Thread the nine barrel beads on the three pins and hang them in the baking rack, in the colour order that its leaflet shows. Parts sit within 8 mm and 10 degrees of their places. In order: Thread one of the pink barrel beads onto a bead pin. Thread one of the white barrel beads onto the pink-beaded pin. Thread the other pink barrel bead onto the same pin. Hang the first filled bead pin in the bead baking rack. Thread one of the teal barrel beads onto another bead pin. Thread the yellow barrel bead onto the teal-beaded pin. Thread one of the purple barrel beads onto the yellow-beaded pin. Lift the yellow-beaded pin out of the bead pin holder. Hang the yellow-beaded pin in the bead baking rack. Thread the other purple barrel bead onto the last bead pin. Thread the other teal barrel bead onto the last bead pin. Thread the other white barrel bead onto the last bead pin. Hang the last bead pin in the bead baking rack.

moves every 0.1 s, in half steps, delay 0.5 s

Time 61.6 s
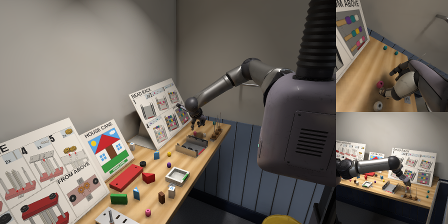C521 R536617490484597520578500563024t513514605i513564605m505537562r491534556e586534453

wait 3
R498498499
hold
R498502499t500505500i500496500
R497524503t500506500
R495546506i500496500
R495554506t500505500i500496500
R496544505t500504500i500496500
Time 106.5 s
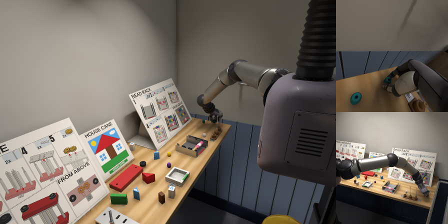C521 R569622523497593537600500508005t513526604i514550605m506538553r492535547e573536453

R496440384
R497454382
R497472392
R496488412
R497496442t502512497r500501499
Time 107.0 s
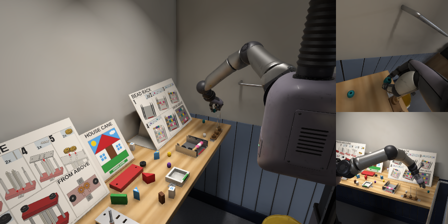C521 R566603515496593537600501508005t513526604i514550605m506538553r492535547e583518450

hold
hold
hold
hold
R500504497
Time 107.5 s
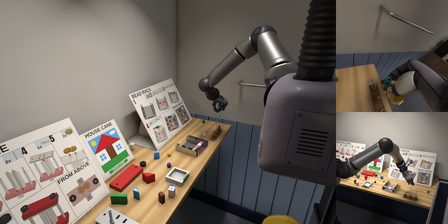C521 R565594492496593537600501508005t513526604i514550605m506538553r492535547e589504444

R501510496
R501516496
R500518497
R500522497
R500528497
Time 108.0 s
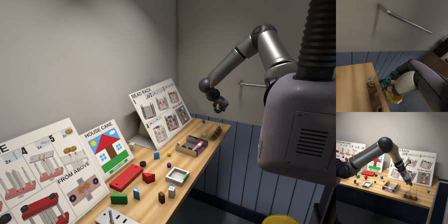C521 R565594489497593537600500508005t514526605i514550605m506538553r492536546e589503443

R500548497
R500568500
R500582500
R500584500
R500566497
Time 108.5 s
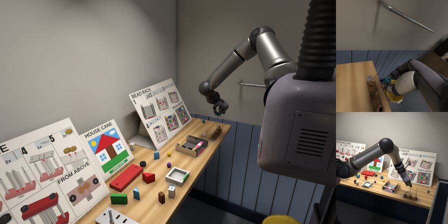C521 R565598489497593537600500508005t514526605i514550605m506538553r492536546e588505444

R500544497
hold
hold
hold
hold
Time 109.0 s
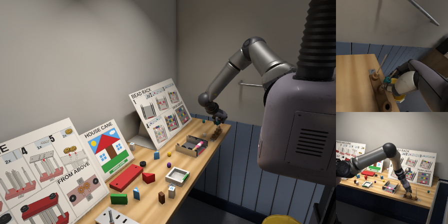C521 R565611489497593537600500508005t514526605i514550605m506538553r492536546e584514449

R498500499t501509498i501492498
Rt500503499i500497499
Rt500499500i500501500
R501494496t500498500i500502500
R500478487t500497500i500503500
R495460478500498500500t500496500i500504500
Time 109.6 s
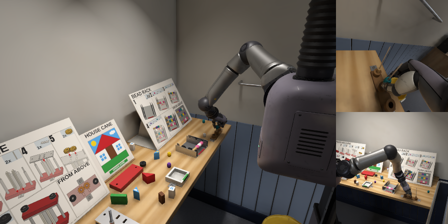C521 R565617489497593537600500508005t514526605i514550605m506538553r492536546e582518450

R475456461500488500500t500490500i500511500m500500502r500499504
R452466449500478497500t499491500i499510500m500499506r500497505
R428480436500466497500t499494500m500499507r500498506
R409492431498460499500m500499506r500499505
R400498426498456499500i500501500m500500504
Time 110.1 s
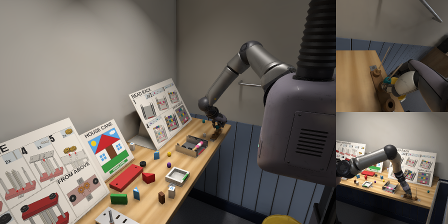C521 R565617489497593537600500508008t514524605i513552606m506538553r492536546e582517450

R397500423498456499500r500500502
R396500422498454499500
R396502422497454500500
R397502423497454500500
R397502423497454500500
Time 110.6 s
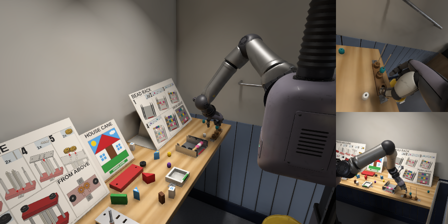C521 R555610479491593536597500524023t513514605i513564606m506536560r492534553e578511447

R397500423498454499500
R399500425498454499500
R408500432498454499500e445506472
R421502441497456500500
R430508449497458500500
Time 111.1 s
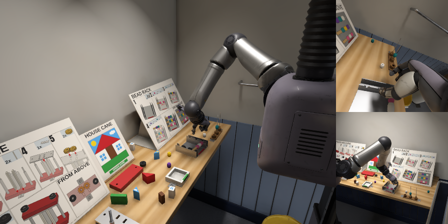C521 R533611463481593530584499554024t513514605i513564606m506536562r492534555e562510443

R438514453497462500500
R444526458498470499500
R456534465498476499500
R473528477
R486516488500492500500
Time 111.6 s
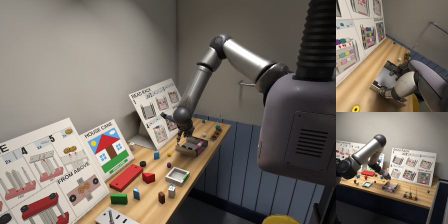C521 R512611448474594522562499578024t513514605i513564606m506536562r492534555e549511437

hold
hold
hold
R496524502t500505500i500495500
R490546505t500506500
